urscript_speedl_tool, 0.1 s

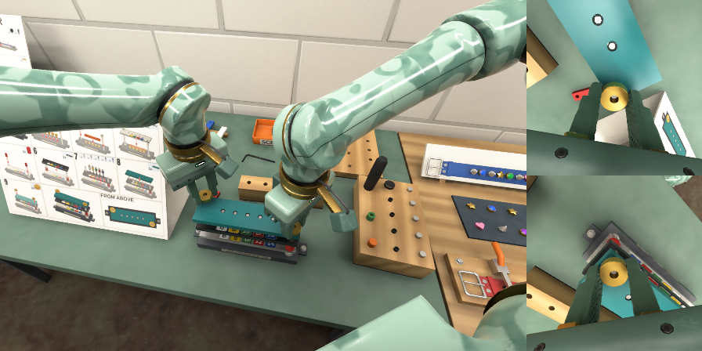R 55 396 227, -1 100 -1, -71 -1 -70, 26. L -118 395 299, 0 100 0, -79 0 -61, 26. Base. Head -22 49. Camera 526, 0 75 66, 100 0 0

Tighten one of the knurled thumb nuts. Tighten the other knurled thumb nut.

speedl(in_tool([0.000, 0.000, 0.000, 0.01, 0.01, 1.85]), a=5) # right
rq_move(255) # right
speedl(in_tool([0.000, -0.001, 0.000, -0.07, -0.02, 1.91]), a=5) # left
rq_move(255) # left
set_base([0.000, 0.000, 0.00])
set_head([0.00, 0.00])
